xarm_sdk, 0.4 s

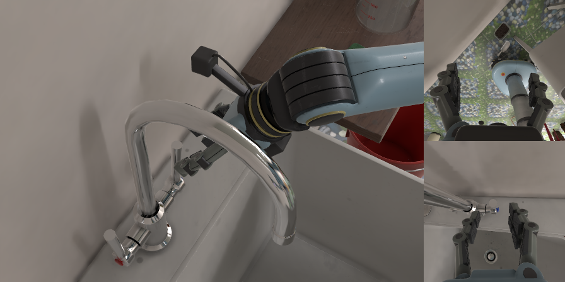R 525 -566 994, 54 -29 -79, -62 -77 -14, 50. L 501 241 927, 0 0 -100, 0 -100 0, 104. Camera 613 -84 1767, -12 -53 -84, -97 24 -1
right.set_servo_cartesian([525.2, -565.8, 994.2, -170.0, -36.6, -45.0])
right.set_gripper_position(405)
left.set_servo_cartesian([501.3, 240.7, 926.9, 180.0, 0.1, 0.0])
left.set_gripper_position(850)

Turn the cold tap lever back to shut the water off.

right.set_servo_cartesian([457.5, -529.7, 1028.6, -170.1, -36.8, -45.0])
right.set_gripper_position(633)
left.set_servo_cartesian([501.3, 240.6, 927.2, 180.0, 0.0, 0.0])
